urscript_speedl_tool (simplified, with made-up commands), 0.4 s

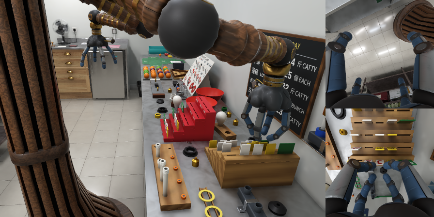R 355 388 697, 0 100 0, 77 0 -64, 36, tips 0 -28 178, 28 0 178, 0 27 179, -28 0 178. L -413 324 1501, 0 100 0, 50 0 -87, 195, tips 0 110 179, 110 0 179, 0 -110 179, -110 0 179. Base. Camera 602, 1 39 92, 100 -2 0

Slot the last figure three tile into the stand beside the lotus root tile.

right: speedl(in_tool([0.007, -0.005, 0.081, -0.02, -0.02, 0.00]), a=5)
right: rq_move(224)
right: set_thumb([0.000, 0.014, 0.000])
right: set_index([-0.015, 0.000, 0.000])
right: set_middle([0.000, -0.016, 0.000])
right: set_ring([0.013, 0.000, 0.000])
left: speedl(in_tool([0.000, 0.000, 0.000, 0.00, 0.00, 0.00]), a=5)
left: rq_move(0)
left: set_thumb([0.000, 0.000, 0.000])
left: set_index([0.000, 0.000, 0.000])
left: set_middle([0.000, 0.000, 0.000])
left: set_ring([0.000, 0.000, 0.000])
set_base([0.000, 0.000, 0.000])
